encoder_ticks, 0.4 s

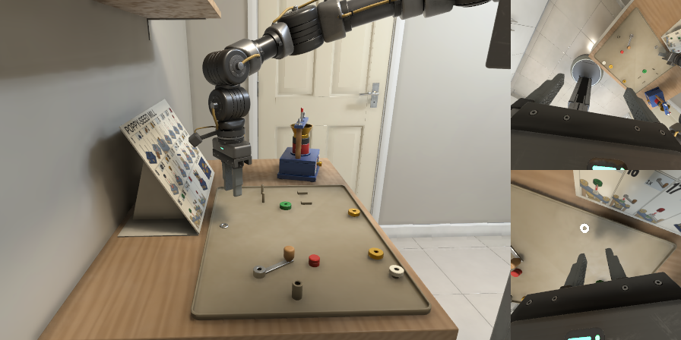R joints 68 49 -88 62 -71 -6 -81, 536 -498 952, -1 0 -100, 4 -100 0, 36. L joints 154 -13 -132 87 -26 64 -156, 454 -50 1431, 0 0 -100, 0 -100 0, 110. Torso joints 935. Base. Camera 876 193 1275, -48 -81 -34, -86 51 -1
2819,2608,1050,2753,1244,1985,1128,36,3798,1904,543,3037,1748,2774,274,110,935,0,0,2048

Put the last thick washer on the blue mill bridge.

2812,2498,1025,2566,1282,2024,1077,36,3799,1903,545,3037,1748,2775,276,110,935,0,0,2048
